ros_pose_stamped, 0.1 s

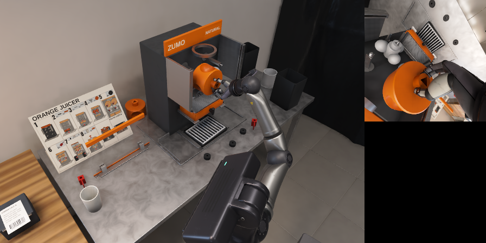R 457 -547 1126, 98 -18 3, 3 -1 -100, 29, tips 12 19 104, 20 60 105, 5 60 105, -8 37 47. Base. Camera -15 281 1775, 46 -58 -68, -79 -62 0
pose: {position: {x: 0.4568, y: -0.5472, z: 1.1257}, orientation: {x: -0.447, y: 0.535, z: -0.553, w: 0.457}}
gripper: {position: 0.0285}
thumb: {thumb_x: 0.0118, thumb_y: 0.0189, thumb_z: 0.1042}
index: {index_x: 0.0199, index_y: 0.0604, index_z: 0.1053}
middle: {middle_x: 0.0050, middle_y: 0.0597, middle_z: 0.1051}
ring: {ring_x: -0.0083, ring_y: 0.0368, ring_z: 0.0467}
base: {forward: 0.0000, left: 0.0000, turn_left: 0.000}

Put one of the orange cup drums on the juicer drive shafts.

pose: {position: {x: 0.4635, y: -0.5484, z: 1.1269}, orientation: {x: -0.445, y: 0.533, z: -0.555, w: 0.458}}
gripper: {position: 0.0139}
thumb: {thumb_x: 0.0143, thumb_y: 0.0450, thumb_z: 0.0952}
index: {index_x: 0.0183, index_y: 0.0472, index_z: 0.1021}
middle: {middle_x: 0.0051, middle_y: 0.0445, middle_z: 0.0999}
ring: {ring_x: -0.0083, ring_y: 0.0368, ring_z: 0.0466}
